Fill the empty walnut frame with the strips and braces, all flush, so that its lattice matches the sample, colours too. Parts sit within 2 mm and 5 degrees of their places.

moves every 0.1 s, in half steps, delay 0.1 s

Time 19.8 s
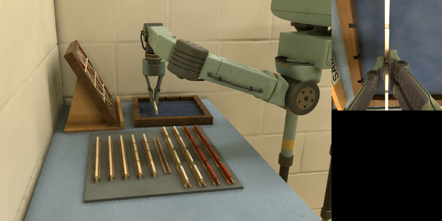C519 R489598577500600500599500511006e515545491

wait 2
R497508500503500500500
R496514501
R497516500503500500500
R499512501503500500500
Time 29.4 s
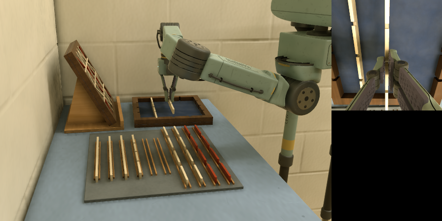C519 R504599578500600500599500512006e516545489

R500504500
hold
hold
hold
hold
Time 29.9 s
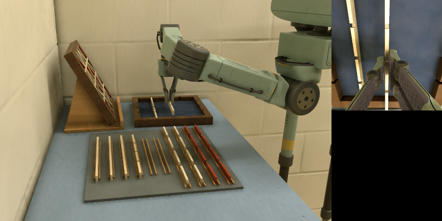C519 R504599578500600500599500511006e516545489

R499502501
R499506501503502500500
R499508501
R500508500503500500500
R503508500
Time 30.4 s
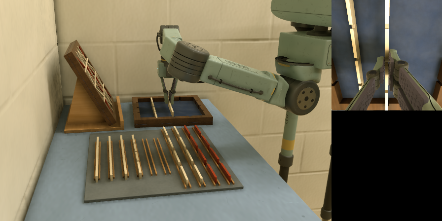C519 R504600579500600502599500511006e516546488

R506506500
R503506497
R500504494497500500500
R499506496
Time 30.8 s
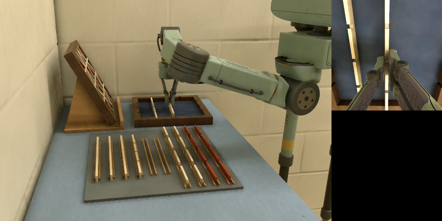C519 R504601578500600502599500511006e516547488

R497506497
R499510499
R500512500
R500514500
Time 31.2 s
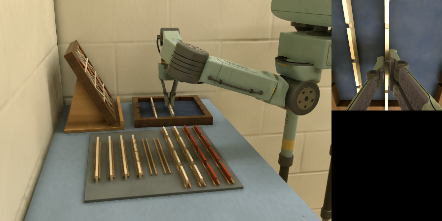C519 R504603578500600500599500511006e515547489

R500514500
R500512500
R500510500
R500506500
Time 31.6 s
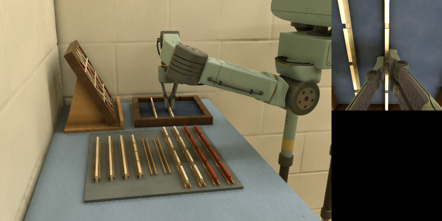C519 R504605578500600501599500511006e515548488

hold
R500506500499500499500
hold
R500506500499500499512
hold
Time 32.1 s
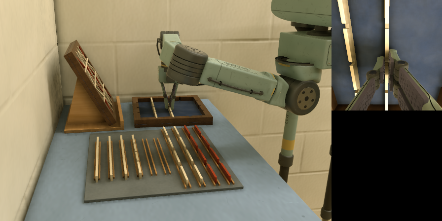C519 R504605578500600501599500511006e515548488

R500502500
hold
hold
hold
R500490500
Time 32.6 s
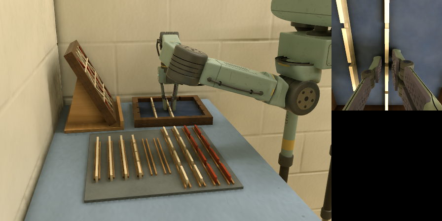C519 R504606578500600500599500511018e515549489

R500478497
R496464484
R492458466
R484456438
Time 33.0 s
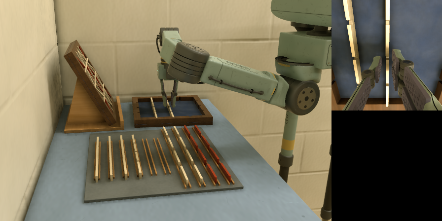C519 R503600575500600500599500511018e516546486

R480462414500498500500
R477472399
R474480396
R474486394
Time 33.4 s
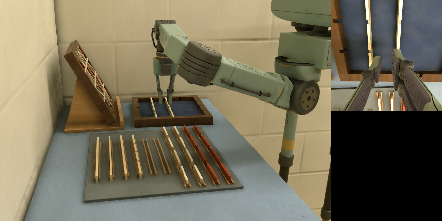C519 R499593556500600501599500512018e524545469

R474490394499498499500
R474492396
R473494395499498501500
R474498394499498501500
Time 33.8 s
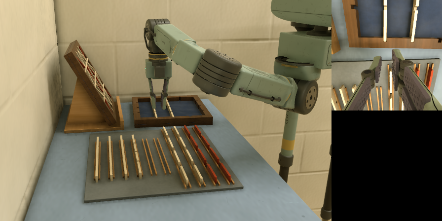C519 R493591534500600501599500513018e533547454

R474500394
R474504394e551506450
R474506396e556490457
R474508394497498500500e553496460
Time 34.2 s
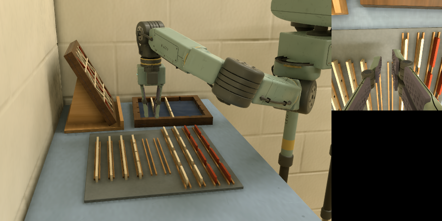C519 R488592512500600500599500514018e544549443

R474508394e546508464
R476516395500498500500e540518466
R476520398500498500500
R478522412
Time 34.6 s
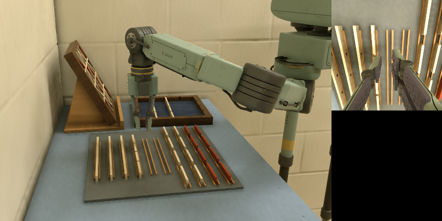C519 R483595490500600501599500515018e553552436

R482524431
R489524452
R492524469
R496516484
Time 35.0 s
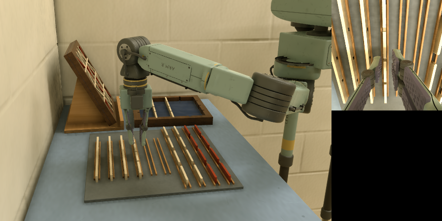C519 R480599480500600500599500515018e556555434

R499510496
R500504500
hold
R500500500500498500500
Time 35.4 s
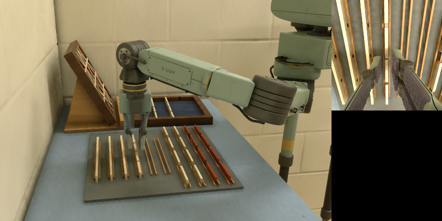C519 R480601478500600500599500515018e556556433

hold
hold
R500516500
R500528500
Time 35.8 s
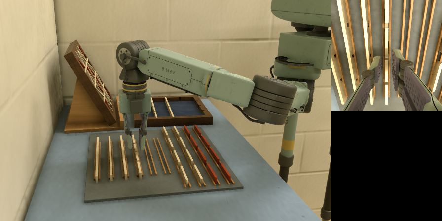C519 R480602478500600500599500516018e556556433

R500530500
R500518500
hold
R500502500
